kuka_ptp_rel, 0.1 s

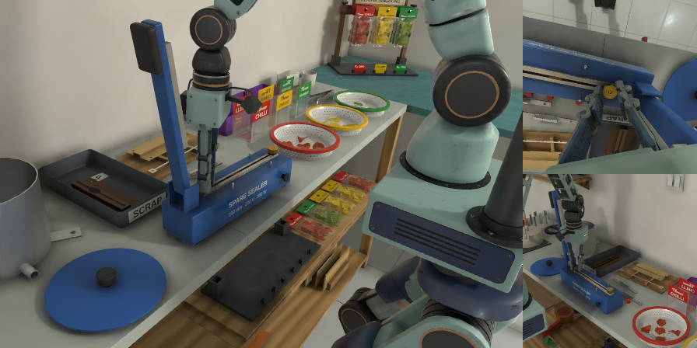R joints -15 26 10 119 -3 34 0, 410 181 885, 0 6 -100, -44 89 5, 23. Torso joints 345. Base. Camera -65 735 1307, 47 -74 -49, -82 -57 7

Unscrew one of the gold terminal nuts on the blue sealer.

PTP_REL {A1 2.19, A2 0.21, A3 2.61, A4 0.09, A5 -2.23, A6 0.00, A7 -8.85}
GRIP(16.9)
